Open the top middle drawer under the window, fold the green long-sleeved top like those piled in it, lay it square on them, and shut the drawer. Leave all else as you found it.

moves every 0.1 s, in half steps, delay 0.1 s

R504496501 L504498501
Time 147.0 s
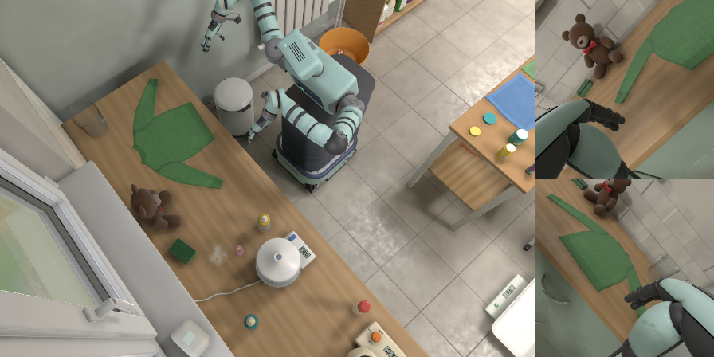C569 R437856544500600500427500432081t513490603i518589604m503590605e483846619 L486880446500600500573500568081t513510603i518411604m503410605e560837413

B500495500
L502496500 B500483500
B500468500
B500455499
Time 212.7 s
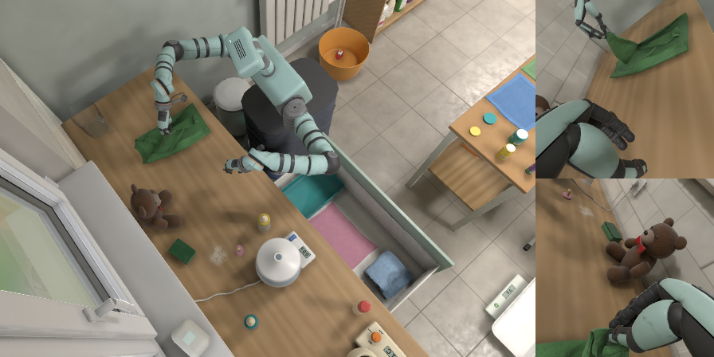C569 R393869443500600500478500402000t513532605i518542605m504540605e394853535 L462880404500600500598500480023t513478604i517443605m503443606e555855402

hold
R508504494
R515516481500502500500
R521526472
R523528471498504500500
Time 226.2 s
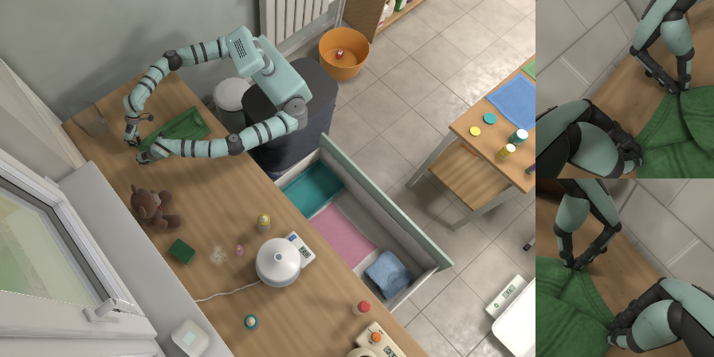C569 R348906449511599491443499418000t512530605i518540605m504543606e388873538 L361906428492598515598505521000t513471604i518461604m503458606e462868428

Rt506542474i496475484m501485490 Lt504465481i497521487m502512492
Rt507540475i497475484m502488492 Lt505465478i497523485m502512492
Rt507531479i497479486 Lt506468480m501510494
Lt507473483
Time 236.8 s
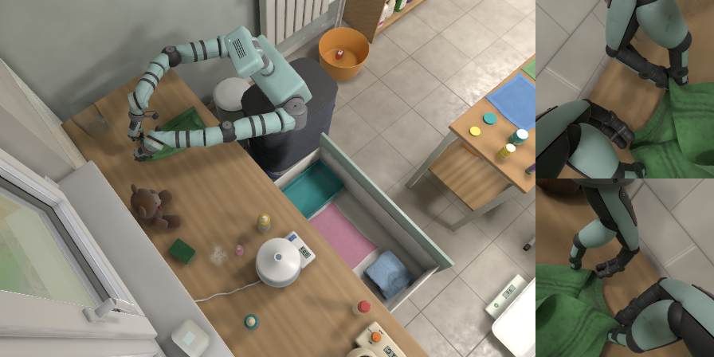C569 R355899451508600504439508421000t514532605i518544606m503540604e389866538 L362904431505600507599494514026t511480604i518442606m503441606e456867440

L508506502t501500500m500500499e498510501
L509504504t501500500e495510503
L510504502e496510501
L510506500
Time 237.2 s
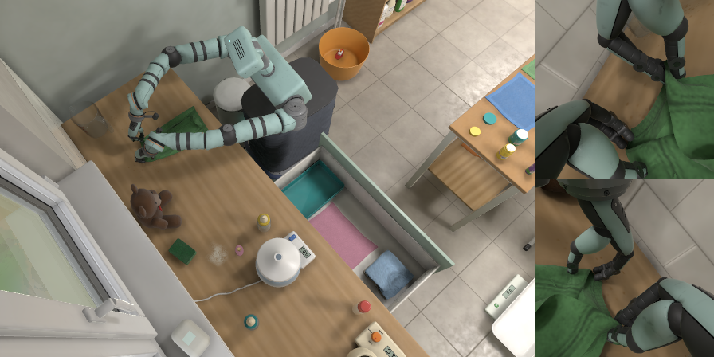C569 R354898452508600504439508421000t514532605i518544606m503540604e389866538 L362906431505600507599494514026t512480605i518442606m503442605e456867439

L508506502
hold
hold
L510502500t500497500i500504500m500502501
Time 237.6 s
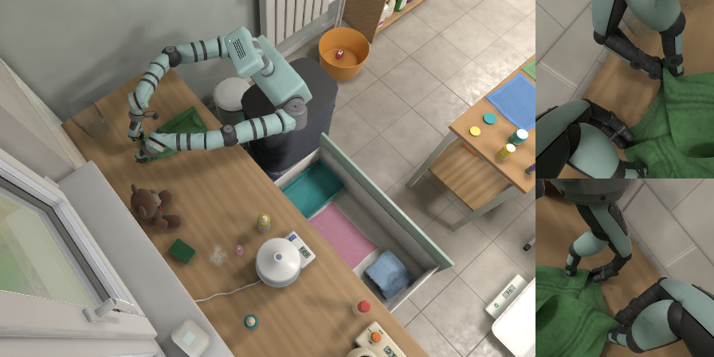C569 R355898452508600504439508421000t514532605i518544606m503540604e389866537 L362906431504600507599495515026t512481605i518442606m503441605e457868439

L514502501t500494500i500506500m500504500
L516502502i500506500m500505500
L514502501t500495500i500506500m500505500
L512502501t500495500i500506500m500505500
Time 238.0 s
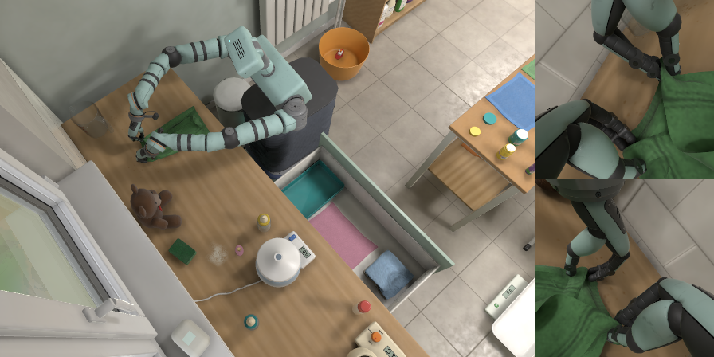C569 R355899452508600504439508421000t514532605i518544606m503540604e389866537 L363906431504600507599495515017t513476605i518447606m503446605e459867434

L512504501t500496500i500507500m500505500
Lt500495500i500507499m500505500
L508504502t500495500i500508499m500505500
Lt500495500i500508499m500506500
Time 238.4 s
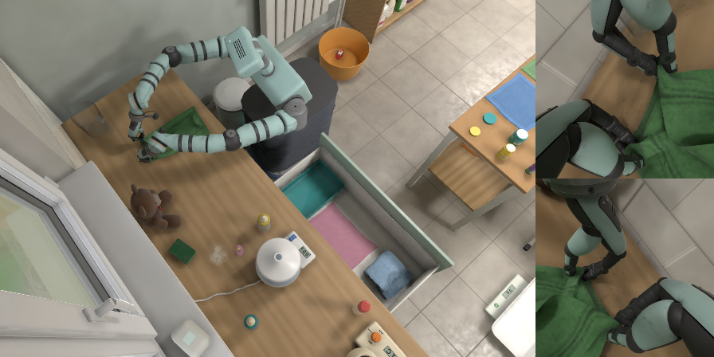C569 R355899452508600504439508421000t514532605i518544606m503540604e389866537 L364906431504600507599495515007t513472605i518452606m503451606e460866432

Lt500494499i500508498m500506499
L506504501t500499499i500504499m500507499
Lm500507499
Lm500507499
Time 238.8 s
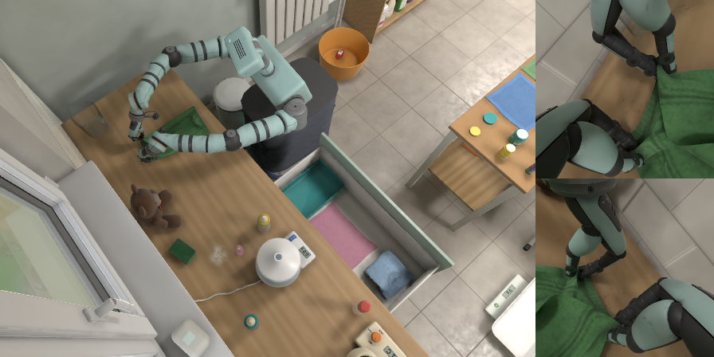C569 R355899452508600504439508421000t514532605i518544606m503540604e389866537 L364906431504600507599495515003t513472605i518456606m503455607e460866432

Lt500488497i499509497m501504498
Lt502474490i497519492m501508495
Lt505462480i496526485m502512491
Lt505459476i495527483m502514490
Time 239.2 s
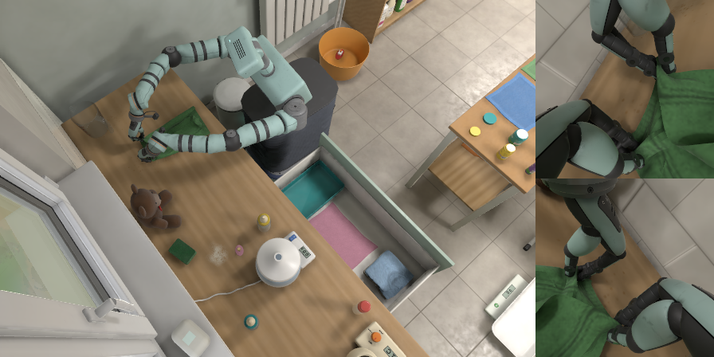C569 R355899452508600504439508421000t514532605i518544606m503540604e389866537 L365906431504600507599495514001t513472605i518459605m503457606e460866432

L504502499m502514491
R503494503498500501500 L508494500
R505490503496500501500 L512484501501500502500
R505488503496498501500 L512478501501500504500t505460476i495528483
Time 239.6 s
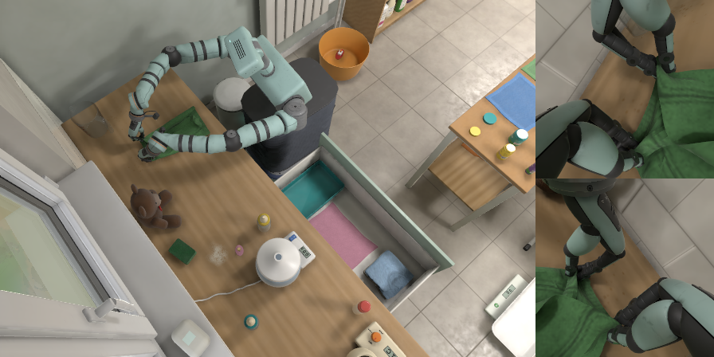C569 R355898452507600503439507421000t514532605i518544606m503540604e389866539 L365905431504600507599495514001t513471605i518458606m504457606e461865430

R505488503496498501500 L514474503501500504500
R507490504496498501500 L516472504501500504500
R507490504496498501500 L514474501501500504500
R505490505496498501500 L512476503503500503500
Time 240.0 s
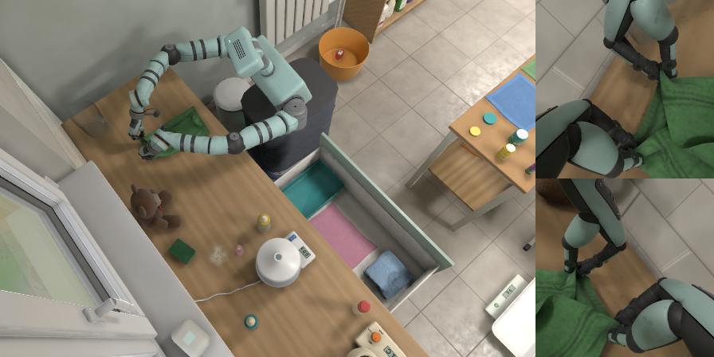C569 R355896452507600499441503420000t514532605i518544606m503540604e388865541 L367900431501600508599498514000t513471605i518458606m504457606e464862426

R505490503496498499500 L512476503503500503500
R505490503496500499500 L512476503501500504500
R505490503496500501500 L512476501
R505492503 L508484500
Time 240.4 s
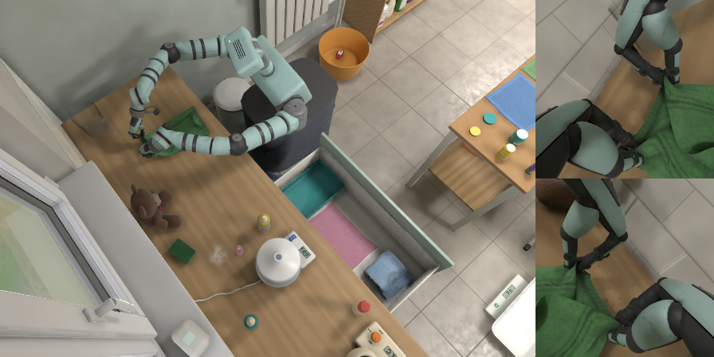C569 R356894452506600496441501419000t514532605i518544606m503540604e388865543 L369896432498600509599500514000t513470605i518458606m504457606e467859424

L506492501
hold
hold
hold
hold
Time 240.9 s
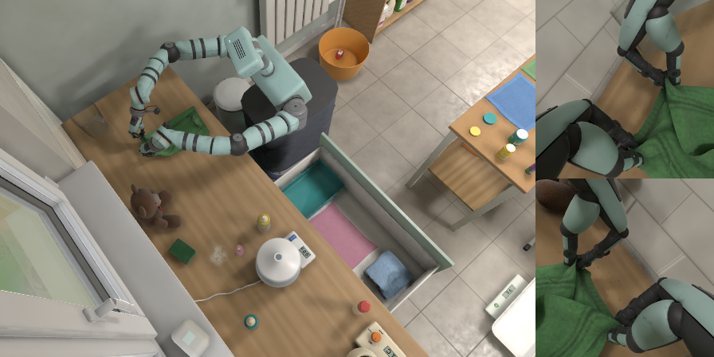C569 R356894453506600496441501419000t514532605i518544606m503540604e388865543 L369895432499600509599500514000t513470605i518458606m504457606e467859424

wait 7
R513480507496498501500 L513480507501500502500e507490498
R523464516494496501500 L524464512501500504500e517478488
R530458520496496501500 L531458518501500504500e522478485
R532460520496496501500 L533460518501500504500e522480485
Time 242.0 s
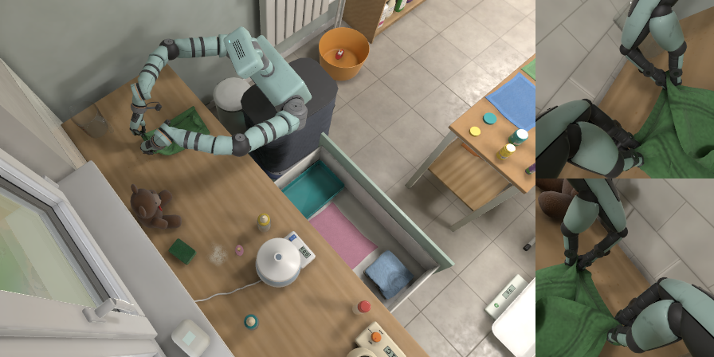C569 R360889455506600493443497418000t514533605i518544606m503540604e387863548 L373889434496599510599503514000t513470605i518458606m504457606e471854421

R532466520494498499500 L535466519501500504500e522478485
R534470522494498499500e499486529 L534468521501500504500
R536474523496498501500 L536472523501500504500
R539476526496498501500 L540474524501500504500
